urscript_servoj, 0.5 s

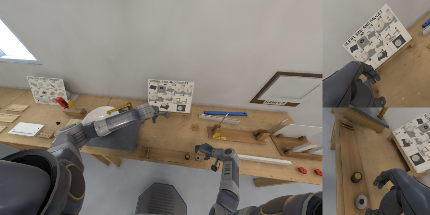R joints 60 2 -34 71 41 -67 -90, 394 -245 863, 0 0 -100, 65 76 0, 55, tips 15 12 124, 23 82 125, 6 82 125, -10 41 66, -22 39 60. L joints 41 56 -93 98 24 -71 60, 515 101 1089, 0 0 -100, -100 6 0, 38, tips 15 -21 125, 23 -73 126, 6 -73 126, -10 -40 66, -21 -39 59. Torso joints 822. Base. Camera 111 10 1680, 65 8 -76, 13 -99 0
servoj([1.0543, 0.0365, -0.5986, 1.2339, 0.7074, -1.1775, -1.5646]) # right
rq_move(108) # right
set_thumb([0.015, 0.012, 0.124]) # right
set_index([0.023, 0.082, 0.125]) # right
set_middle([0.006, 0.082, 0.125]) # right
set_ring([-0.010, 0.041, 0.066]) # right
set_little([-0.022, 0.039, 0.060]) # right
servoj([0.7069, 0.9714, -1.6259, 1.7187, 0.4235, -1.2464, 1.0414]) # left
rq_move(154) # left
set_thumb([0.015, -0.021, 0.125]) # left
set_index([0.023, -0.073, 0.126]) # left
set_middle([0.006, -0.073, 0.126]) # left
set_ring([-0.010, -0.040, 0.066]) # left
set_little([-0.021, -0.039, 0.059]) # left
set_torso([0.822])
set_base([0.000, 0.000, 0.0000])

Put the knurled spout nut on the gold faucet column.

servoj([1.0261, 0.0769, -0.6032, 1.0883, 0.7681, -1.0807, -1.6298]) # right
rq_move(106) # right
set_little([-0.021, 0.039, 0.060]) # right
servoj([0.7062, 0.9716, -1.6257, 1.7178, 0.4237, -1.2466, 1.0415]) # left
set_index([0.023, -0.074, 0.126]) # left
set_ring([-0.009, -0.040, 0.065]) # left
set_base([0.000, 0.000, 0.0002])
